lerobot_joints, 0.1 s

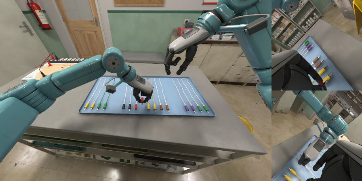R joints 98 35 -45 92 108 -100 -26, 493 -141 212, -2 0 -100, 0 100 0, 10, tips 15 29 124, 15 65 125, 7 43 74. L joints 92 21 -70 100 89 -71 -17, 479 -32 66, 7 0 -100, 3 100 0, 0, tips 15 -35 124, 16 -56 125, 6 -44 63. Torso joints 191. Base. Head 0 43. Camera 203 0 389, 73 0 -68, 0 -100 0
{"right_j1.pos": 98.3, "right_j2.pos": 34.8, "right_j3.pos": -45.2, "right_j4.pos": 91.7, "right_j5.pos": 107.7, "right_j6.pos": -100.4, "right_j7.pos": -26.1, "right_grip.pos": 11, "right_thumb_x.pos": 14.8, "right_thumb_y.pos": 29.0, "right_thumb_z.pos": 124.5, "right_index_x.pos": 15.0, "right_index_y.pos": 65.2, "right_index_z.pos": 125.0, "right_middle_x.pos": 6.7, "right_middle_y.pos": 43.3, "right_middle_z.pos": 74.3, "left_j1.pos": 92.5, "left_j2.pos": 21.1, "left_j3.pos": -69.8, "left_j4.pos": 100.1, "left_j5.pos": 89.0, "left_j6.pos": -71.0, "left_j7.pos": -17.2, "left_grip.pos": 0, "left_thumb_x.pos": 15.3, "left_thumb_y.pos": -34.7, "left_thumb_z.pos": 124.1, "left_index_x.pos": 16.2, "left_index_y.pos": -56.1, "left_index_z.pos": 125.3, "left_middle_x.pos": 6.5, "left_middle_y.pos": -44.1, "left_middle_z.pos": 63.0, "t1.pos": 191.2, "forward.pos": 0.0, "left.pos": 0.0, "turn_left.pos": 0.0, "pan.pos": 0.0, "tilt.pos": 43.0}

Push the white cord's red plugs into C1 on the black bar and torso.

{"right_j1.pos": 99.0, "right_j2.pos": 32.7, "right_j3.pos": -46.0, "right_j4.pos": 90.1, "right_j5.pos": 106.7, "right_j6.pos": -100.0, "right_j7.pos": -25.9, "right_grip.pos": 11, "right_thumb_x.pos": 14.9, "right_thumb_y.pos": 28.6, "right_thumb_z.pos": 124.5, "right_index_x.pos": 14.8, "right_index_y.pos": 65.1, "right_index_z.pos": 125.0, "right_middle_x.pos": 6.7, "right_middle_y.pos": 43.3, "right_middle_z.pos": 74.3, "left_j1.pos": 96.0, "left_j2.pos": 23.5, "left_j3.pos": -69.3, "left_j4.pos": 106.6, "left_j5.pos": 81.6, "left_j6.pos": -70.1, "left_j7.pos": -14.9, "left_grip.pos": 0, "left_thumb_x.pos": 16.3, "left_thumb_y.pos": -45.2, "left_thumb_z.pos": 121.1, "left_index_x.pos": 18.1, "left_index_y.pos": -46.6, "left_index_z.pos": 122.5, "left_middle_x.pos": 6.5, "left_middle_y.pos": -44.9, "left_middle_z.pos": 62.6, "t1.pos": 191.2, "forward.pos": 0.0, "left.pos": 0.0, "turn_left.pos": 0.0, "pan.pos": 0.2, "tilt.pos": 42.9}
